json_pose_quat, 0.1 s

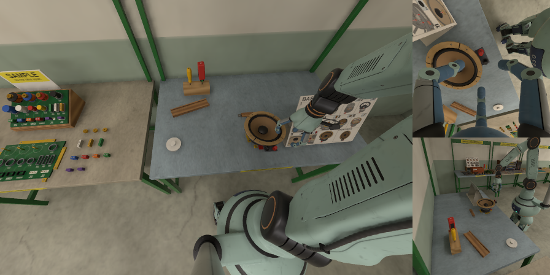R 288 -175 250, 0 1 -100, -51 86 1, 69, tips 0 -43 147, 37 22 146, -37 21 147. Base. Camera 33 204 751, 48 -5 -87, -10 -99 0
{"arm": {"position": [0.288, -0.175, 0.250], "rotation": [0.002, -0.264, 0.964, 0.004], "gripper": 0.069, "thumb": [0.000, -0.043, 0.147], "index": [0.037, 0.022, 0.146], "middle": [-0.037, 0.021, 0.147]}, "base": [0.000, 0.000, 0.000]}

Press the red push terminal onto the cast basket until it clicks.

{"arm": {"position": [0.288, -0.175, 0.257], "rotation": [0.001, -0.264, 0.964, 0.005], "middle": [-0.037, 0.022, 0.147]}}
